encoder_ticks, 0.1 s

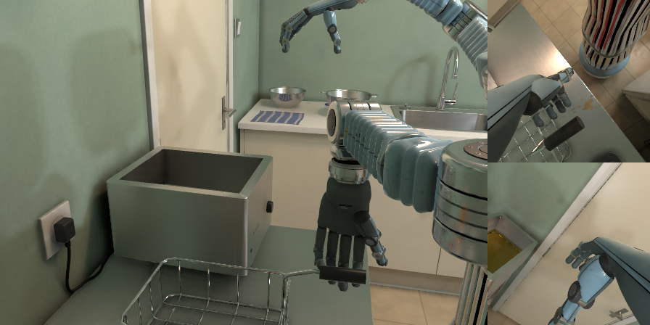R joints 69 106 -35 109 95 -71 30, 475 -353 460, 0 0 -100, 100 0 0, 108, tips 16 23 126, 25 155 127, 7 155 127, -11 156 122, -28 156 103. L joints 67 68 -62 127 86 -94 -17, 350 210 157, -1 80 -60, 0 60 80, 0, tips 66 -134 68, 25 -124 113, 5 -129 121, -14 -121 115, -34 -106 98. Torso joints 499. Camera 393 803 557, 21 -92 -34, -98 -22 1
2837,3260,1654,3289,3127,1238,2393,108,16,23,126,25,155,127,7,155,127,-11,156,122,-28,156,103,2808,2818,1340,3490,3027,975,1856,0,66,-134,68,25,-124,113,5,-129,121,-14,-121,115,-34,-106,98,499

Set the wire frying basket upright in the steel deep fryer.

2837,3260,1654,3290,3127,1237,2394,108,16,23,126,25,155,127,7,155,127,-11,156,122,-28,156,103,2766,2856,1334,3493,2996,1010,1815,0,66,-134,67,25,-124,113,5,-129,121,-14,-122,115,-34,-105,98,499
